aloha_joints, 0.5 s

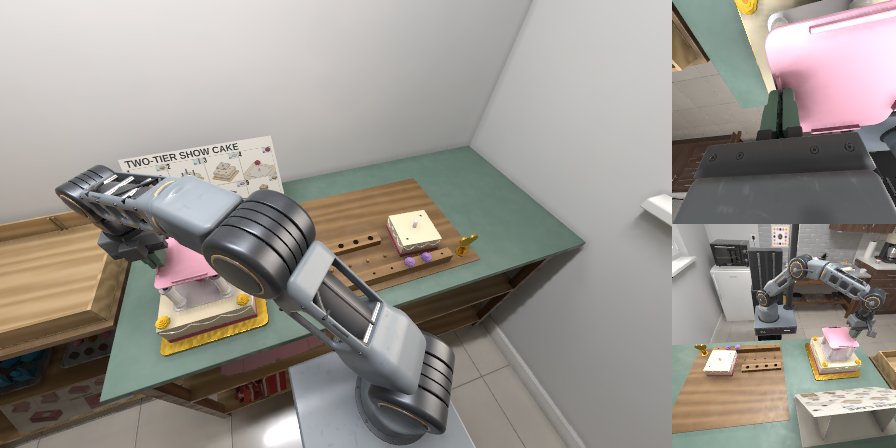R joints -47 38 65 0 76 47, 441 409 211, 0 0 -100, -1 -100 0, 3. Torso joints 457. Base. Camera 14 142 682, 63 -21 -75, -32 -95 0
[-0.821, 0.672, 1.139, 0.000, 1.331, 0.827, 0.03, 0.457, 0.000, 0.000, 0.000]

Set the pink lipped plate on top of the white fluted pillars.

[-0.837, 0.704, 1.107, -0.008, 1.333, 0.851, 0.00, 0.457, 0.000, 0.000, 0.000]
